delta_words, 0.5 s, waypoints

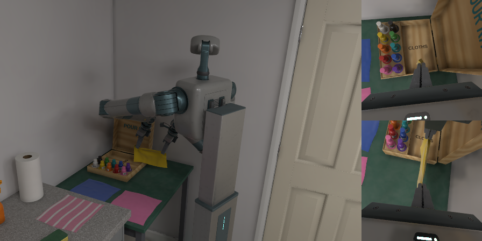R -61 902 1884, -31 92 24, 36 -12 93, 2. L -242 903 1953, -30 92 23, 36 -12 93, 2. Base. Camera 1073, 2 34 94, 100 -6 0

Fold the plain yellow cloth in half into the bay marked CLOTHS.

R right 0 tipaway 0 open 1 L left 1 tipaway 0 open 1 B500500500
